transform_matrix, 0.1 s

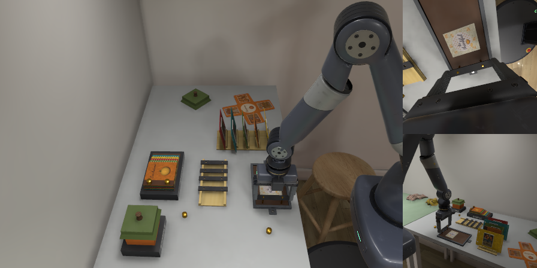R 394 -50 46, 0 0 -100, -100 -9 0, 98. Base. Camera 475 604 869, 15 -74 -66, -99 -16 -5
matrix: 0.087 -0.996 -0.004 0.394 -0.996 -0.087 -0.003 -0.050 0.002 0.004 -1.000 0.046; gripper: 0.098
base: 0.000 0.000 0.000

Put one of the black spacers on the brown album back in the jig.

matrix: 0.087 -0.996 -0.004 0.393 -0.996 -0.087 -0.003 -0.050 0.002 0.004 -1.000 0.043; gripper: 0.095
